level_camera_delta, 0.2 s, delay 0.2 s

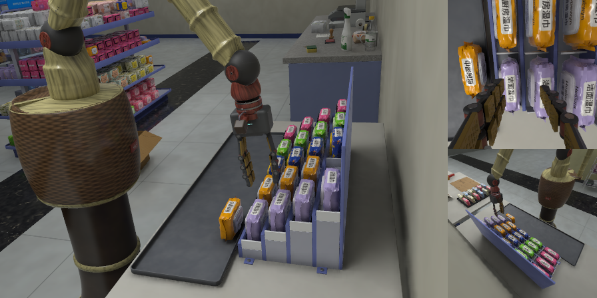R 51 484 917, 11 99 -3, 95 -11 -30, 52. Base. Camera 678, -4 40 92, 100 10 0

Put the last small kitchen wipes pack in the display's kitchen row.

R428549536503499511500 B500500500
